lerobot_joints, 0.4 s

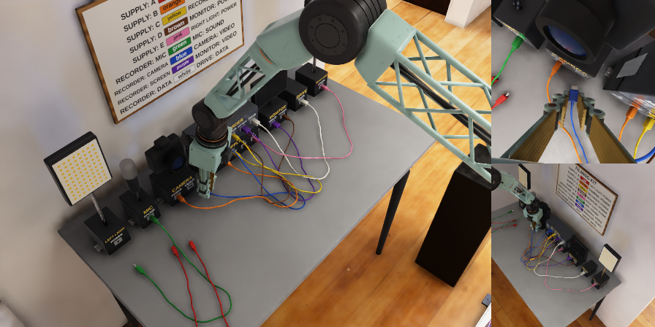R joints -10 60 84 5 27 -18, 970 184 57, 16 7 -98, 40 -92 0, 20. Torso joints 221. Base. Camera 211 726 1168, 49 -46 -74, -72 -69 -4
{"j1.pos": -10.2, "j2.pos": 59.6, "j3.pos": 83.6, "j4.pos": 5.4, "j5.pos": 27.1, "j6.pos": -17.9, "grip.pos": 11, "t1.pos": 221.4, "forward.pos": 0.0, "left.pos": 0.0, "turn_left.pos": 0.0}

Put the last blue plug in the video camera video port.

{"j1.pos": -12.0, "j2.pos": 60.0, "j3.pos": 82.4, "j4.pos": -1.9, "j5.pos": 27.9, "j6.pos": 7.0, "grip.pos": 0, "t1.pos": 221.4, "forward.pos": 0.0, "left.pos": 0.0, "turn_left.pos": 0.0}
